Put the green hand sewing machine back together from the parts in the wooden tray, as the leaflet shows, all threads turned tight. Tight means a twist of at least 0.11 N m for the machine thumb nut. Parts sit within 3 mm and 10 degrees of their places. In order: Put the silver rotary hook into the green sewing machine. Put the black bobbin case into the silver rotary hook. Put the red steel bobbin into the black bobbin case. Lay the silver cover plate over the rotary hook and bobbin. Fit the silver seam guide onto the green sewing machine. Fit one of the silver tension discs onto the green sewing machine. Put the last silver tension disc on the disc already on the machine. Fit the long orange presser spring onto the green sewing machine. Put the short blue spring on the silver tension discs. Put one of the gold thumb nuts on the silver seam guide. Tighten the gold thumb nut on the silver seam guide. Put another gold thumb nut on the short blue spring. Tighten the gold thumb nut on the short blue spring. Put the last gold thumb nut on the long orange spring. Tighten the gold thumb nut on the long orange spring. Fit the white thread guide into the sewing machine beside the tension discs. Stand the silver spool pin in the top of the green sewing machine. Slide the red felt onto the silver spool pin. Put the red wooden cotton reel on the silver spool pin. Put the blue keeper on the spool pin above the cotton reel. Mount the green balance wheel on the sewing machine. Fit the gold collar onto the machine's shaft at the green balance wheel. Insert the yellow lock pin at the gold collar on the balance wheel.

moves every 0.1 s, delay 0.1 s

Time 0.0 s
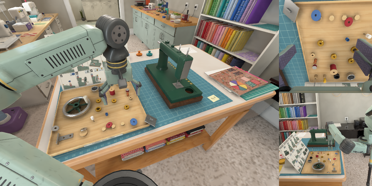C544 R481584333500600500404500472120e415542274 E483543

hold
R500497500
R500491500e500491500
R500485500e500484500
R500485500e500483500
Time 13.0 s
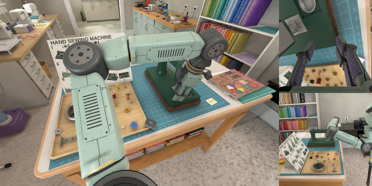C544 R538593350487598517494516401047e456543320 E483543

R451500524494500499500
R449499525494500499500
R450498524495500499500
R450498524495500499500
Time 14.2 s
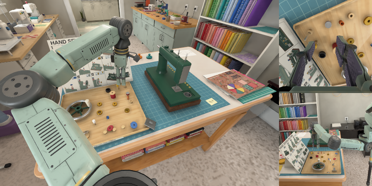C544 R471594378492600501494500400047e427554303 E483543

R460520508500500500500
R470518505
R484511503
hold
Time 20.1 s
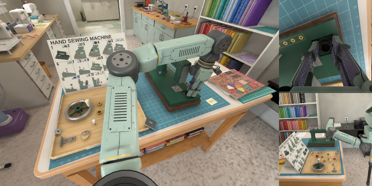C544 R566600360491600500495500400030e486551332 E483543

hold
R500500500500500500507
hold
hold
hold
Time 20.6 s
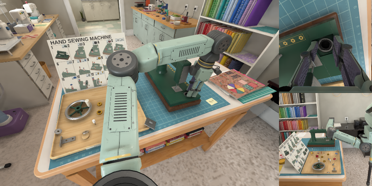C544 R566600360491600500495500400037e486551332 E483543

hold
hold
R501487500
R501475497501500500500
R494477483503500501500
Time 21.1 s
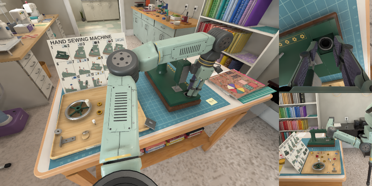C544 R566595360491600501495500400037e487548331 E483543

R484488469506500502500
R473499463507500503500
R465506464506500502500
R457508479
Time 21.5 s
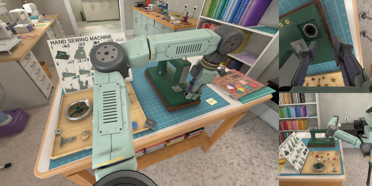C544 R555593345488599511494510401037e473543326 E483543

R451508495
R450506510496500500500
R452504520495500499500
R452504525495500499500
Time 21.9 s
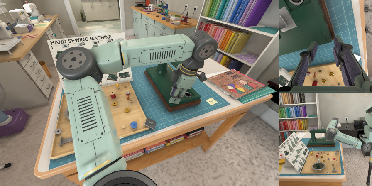C544 R534596348489599508494507400037e454546321 E483543

R452505526495500499500
R452506523496500499500
R450507521498500500500
R451508520499500500500
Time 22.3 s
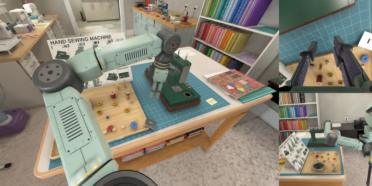C544 R513598359491600502494502400037e440552314 E483543

R452508520e478504483
R452507523e482496482
R455505524500501500500e487497486
R462504521
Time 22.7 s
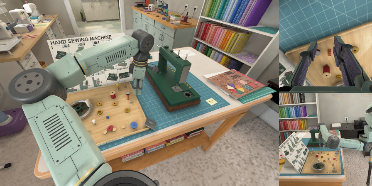C544 R492601369492600501494501400037e432553307 E483543

R471504517
R485502510500500501500
hold
hold
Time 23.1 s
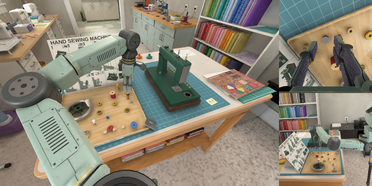C544 R484602374491600501493500400037e430554306 E483543

hold
R501512500500500500497
R501524499
R501524500
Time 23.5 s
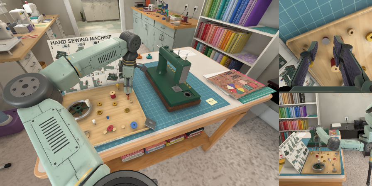C544 R484608374491600501493500400034e430556307 E483543

R500517500
R500509500
hold
hold
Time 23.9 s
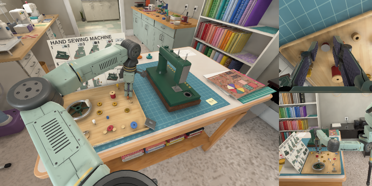C544 R485612374491600501493500400034e429559307 E483543

R500500499500500500484
hold
R500500500
hold
hold
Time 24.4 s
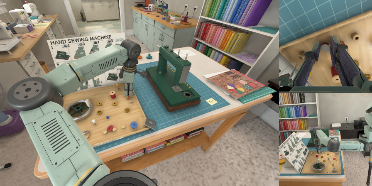C544 R485612374491600501493500400020e429559307 E483543

hold
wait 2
R503486499
R509474496501500501500
R524473489503500502500
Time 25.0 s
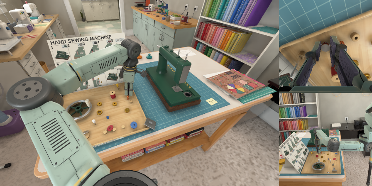C544 R486608373491600501493500400020e430555307 E483543

R539480482504499503500
R545486479504499503500
R545488477503500501500
R546488475503500500500
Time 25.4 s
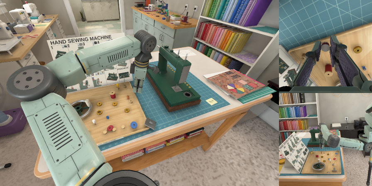C544 R502600365487599507494506400020e437548310 E483543

R544488476502500500500
R545485478502500501500
R545482483503500502500
R547479487505500505500
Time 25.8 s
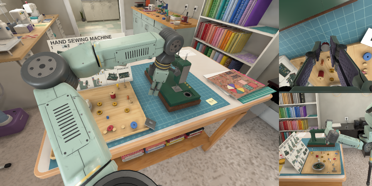C544 R522594355486598511494510401020e449541315 E483543

R547477493507499507500e548486518
R548478498506499506500e552496521
R547483503504500505500e553495517
R547491509499500501500
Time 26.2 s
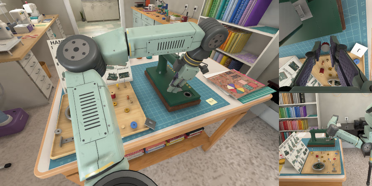C544 R543584352477595519493518402020e472536323 E483543

R547499513494500496500
R540511516490500492500
R529520516489500489500
R519524512491500490500
